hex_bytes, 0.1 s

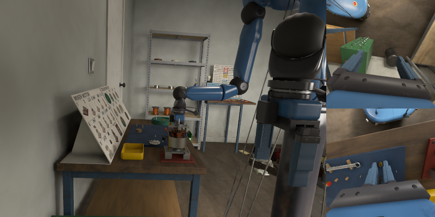R 91 314 1032, 0 100 0, 6 0 -100, 18. L 219 150 355, 0 100 0, 7 0 -100, 94. Base. Camera 350, 1 16 99, 100 -6 0

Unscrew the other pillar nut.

7F782677D8007FF880CEE800800800800800800000800800800
